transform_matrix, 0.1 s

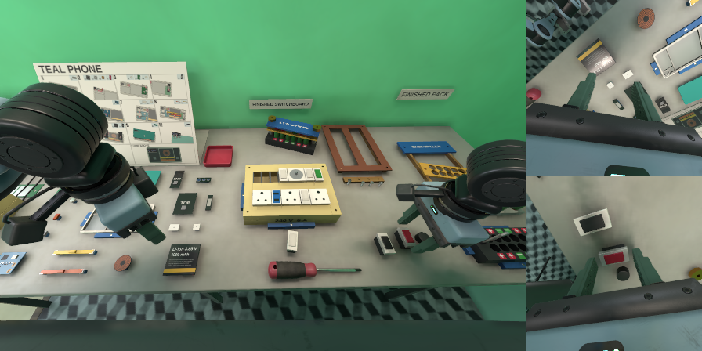R 372 -331 43, 0 0 -100, 100 -2 0, 55. L 356 209 125, 0 1 -100, 73 68 0, 55. Base. Head 0 50. Camera 204 0 447, 64 0 -77, 0 -100 0
right matrix: 0.018 1.000 -0.003 0.372 1.000 -0.018 0.001 -0.331 0.001 -0.003 -1.000 0.043; gripper: 0.055
left matrix: -0.681 0.732 0.000 0.356 0.732 0.681 0.007 0.209 0.005 0.004 -1.000 0.125; gripper: 0.055
base: 0.000 0.000 0.000
head: 0.001 0.874

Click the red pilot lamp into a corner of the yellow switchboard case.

right matrix: 0.019 1.000 -0.001 0.372 1.000 -0.019 0.000 -0.331 0.000 -0.001 -1.000 0.034
head: 0.003 0.873
